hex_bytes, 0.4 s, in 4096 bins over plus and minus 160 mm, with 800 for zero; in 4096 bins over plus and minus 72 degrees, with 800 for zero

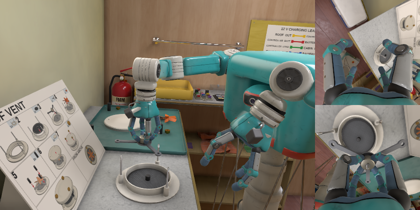R -21 320 700, 2 100 1, -27 -1 96, 26, tips 0 -19 123, 20 0 122, 0 20 123, -19 0 122. L 156 264 452, -46 89 4, -84 -42 -33, 90, tips 0 52 124, 51 0 123, 0 -51 123, -51 0 123. Base. Camera 454, 2 29 96, 100 -6 0

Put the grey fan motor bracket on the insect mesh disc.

7E36278507F8800731E9E800800800800800800800800800800800800800800800800800800493800800800800800800800800800800800800800800800
